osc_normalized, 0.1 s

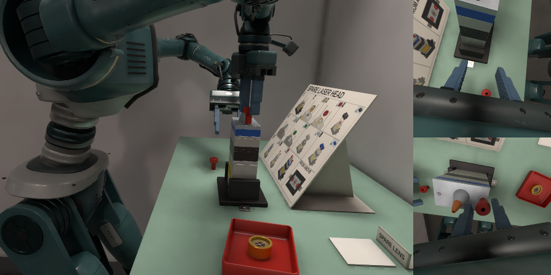R 376 -44 220, 1 0 -100, 39 -92 0, 34. L 348 127 134, 0 -64 -77, -100 0 -1, 52. Base. Camera 276 -717 304, 1 97 -22, 100 0 5

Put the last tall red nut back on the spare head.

[-0.002, -0.002, 0.002, -0.005, -0.006, 0.339, 0.37, -0.020, 0.025, -0.012, 0.110, -0.002, 0.002, 0.05, 0.000, 0.000, 0.000]
